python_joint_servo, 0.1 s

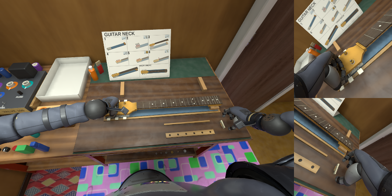R joints -21 111 -42 123 155 27 -47, 333 -457 906, 0 0 -100, 100 -9 0, 36, tips 15 11 125, 15 82 126, 6 43 74, -10 40 66, -22 39 60. L joints 61 41 -93 115 25 -66 74, 480 97 905, 0 0 -100, -97 24 0, 2, tips 18 -34 106, 18 -57 108, 7 -44 71, -10 -40 63, -21 -40 57. Torso joints 789. Base. Head -9 54. Camera 122 -11 1493, 58 -9 -81, -16 -99 0
right.servo_j([-0.373, 1.932, -0.736, 2.141, 2.702, 0.472, -0.821])
right.gripper.move(0.036)
right.move_thumb(0.015, 0.011, 0.125)
right.move_index(0.015, 0.082, 0.126)
right.move_middle(0.006, 0.043, 0.074)
right.move_ring(-0.010, 0.040, 0.066)
right.move_little(-0.022, 0.039, 0.060)
left.servo_j([1.068, 0.722, -1.627, 2.010, 0.429, -1.150, 1.299])
left.gripper.move(0.002)
left.move_thumb(0.018, -0.034, 0.106)
left.move_index(0.018, -0.057, 0.108)
left.move_middle(0.007, -0.044, 0.071)
left.move_ring(-0.010, -0.040, 0.063)
left.move_little(-0.021, -0.040, 0.057)
torso.move(0.789)
base.move(0.000, 0.000, 0.000)
head.move(-0.157, 0.943)

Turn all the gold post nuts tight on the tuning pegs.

right.servo_j([-0.375, 1.932, -0.734, 2.140, 2.703, 0.471, -0.822])
right.move_ring(-0.010, 0.040, 0.067)
right.move_little(-0.021, 0.040, 0.060)
left.servo_j([1.099, 0.759, -1.654, 1.995, 0.489, -1.003, 1.136])
left.gripper.move(0.000)
left.move_thumb(0.020, -0.056, 0.092)
left.move_index(0.023, -0.035, 0.091)
left.move_middle(0.007, -0.044, 0.069)
left.move_ring(-0.010, -0.040, 0.061)
left.move_little(-0.020, -0.040, 0.056)
